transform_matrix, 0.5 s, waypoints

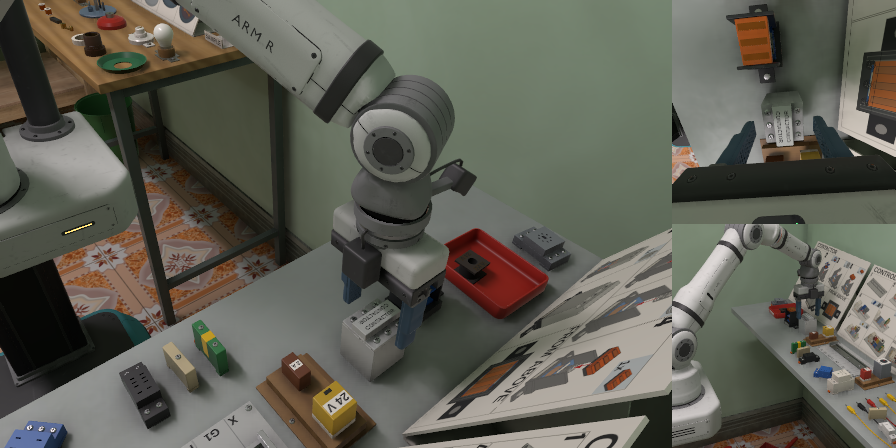R 627 310 76, 0 1 -100, 100 5 0, 70. Camera 880 29 502, -59 50 -63, 62 79 4
matrix: -0.054 0.999 0.000 0.627 0.999 0.054 0.006 0.310 0.006 0.000 -1.000 0.076; gripper: 0.070

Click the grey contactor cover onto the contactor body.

matrix: -0.054 0.999 0.000 0.628 0.999 0.054 0.006 0.310 0.006 0.001 -1.000 0.040; gripper: 0.042
